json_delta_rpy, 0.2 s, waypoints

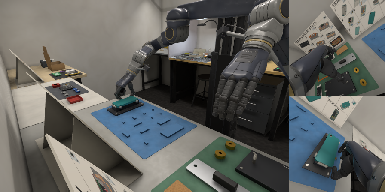R 397 -293 29, 5 2 -100, 100 -5 4, 35, tips 15 10 108, 16 77 107, 6 43 73, -10 41 64, -22 39 58. L 430 268 193, 0 0 -100, -100 0 0, 96, tips 15 12 123, 21 -106 124, 4 -106 125, -13 -107 122, -28 -104 102. Base. Camera 836 436 386, -57 -73 -38, -77 63 -5

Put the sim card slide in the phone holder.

{"right": {"position": {"x": 0.1, "y": -0.3, "z": 0.1}, "grip": 0.32, "thumb": {"thumb_x": 1.1, "thumb_y": 4.3, "thumb_z": -2.0}, "index": {"index_x": -0.2, "index_y": 0.3, "index_z": -0.1}, "middle": {"middle_x": 0.0, "middle_y": 0.0, "middle_z": 0.4}, "ring": {"ring_x": 0.0, "ring_y": 0.1, "ring_z": 1.0}, "little": {"little_x": 0.1, "little_y": -0.1, "little_z": 0.4}}, "left": {"position": {"x": 0.2, "y": 0.0, "z": 0.0}, "rotation": {"roll": 0.0, "pitch": -0.1, "yaw": 0.0}}, "base": {"forward": -0.2, "left": -0.1, "turn_left": 0.0}}
